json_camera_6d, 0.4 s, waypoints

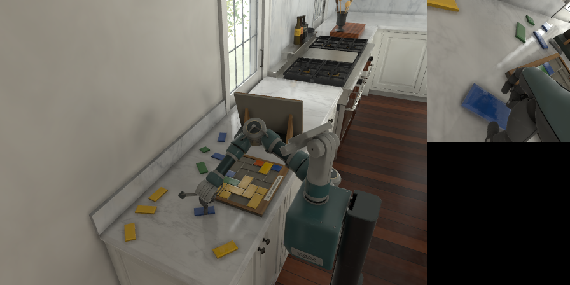R -41 302 1502, 6 83 55, -9 -54 83, 33, tips 16 14 109, 15 81 111, 6 43 74, -10 40 66, -22 39 60. Base. Camera 1110, -6 -83 -55
{"arm": {"position": [-0.041, 0.302, 1.502], "rotation": [-0.994, 0.105, -0.042, -0.093, -0.544, 0.834], "gripper": 0.033, "thumb": [0.016, 0.014, 0.109], "index": [0.015, 0.081, 0.111], "middle": [0.006, 0.043, 0.074], "ring": [-0.010, 0.040, 0.066], "little": [-0.022, 0.039, 0.060]}, "base": [0.000, 0.000, 0.000]}

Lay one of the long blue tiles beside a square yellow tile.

{"arm": {"position": [-0.039, 0.326, 1.523], "rotation": [-0.994, 0.104, -0.043, -0.094, -0.544, 0.834], "gripper": 0.033, "thumb": [0.016, 0.014, 0.110], "index": [0.015, 0.081, 0.111], "middle": [0.006, 0.043, 0.074], "ring": [-0.010, 0.040, 0.066], "little": [-0.021, 0.039, 0.060]}, "base": [0.000, -0.001, 0.000]}
